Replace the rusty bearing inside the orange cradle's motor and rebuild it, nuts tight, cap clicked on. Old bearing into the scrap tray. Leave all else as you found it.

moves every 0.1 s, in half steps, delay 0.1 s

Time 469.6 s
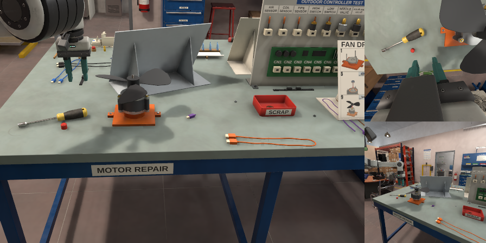C531 R416610487500600500599500517036e358548425

R447594476500510500500e490534449
R462596481500508500500
R479588490
R490574496
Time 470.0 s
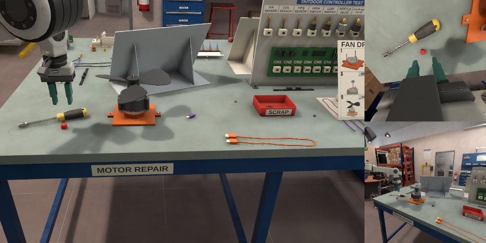C531 R406628483501600500599499511036e357555418

R496552498
R499532499
R500514500
hold
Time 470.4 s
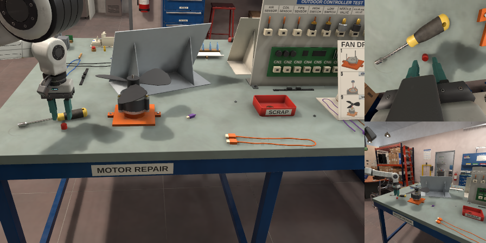C531 R405640482500600500599500511036e359561416

hold
hold
R500508500500502500500
R500520500
R500528500
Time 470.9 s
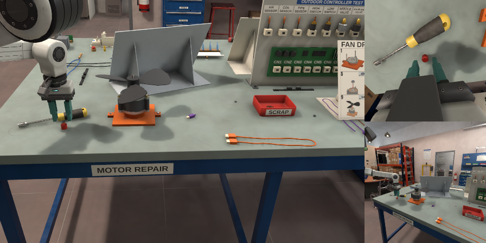C531 R405641482500600500600500510036e360563416

R500530500e506510503
R500524500
R501518499
hold
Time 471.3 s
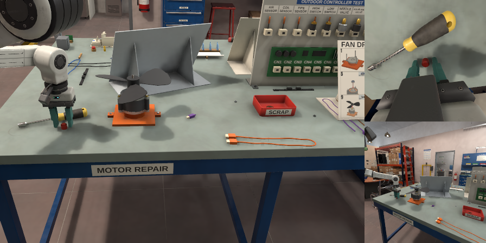C531 R405647483500600500600500510036e361565417

R500502500
hold
R500500500500500500464
hold
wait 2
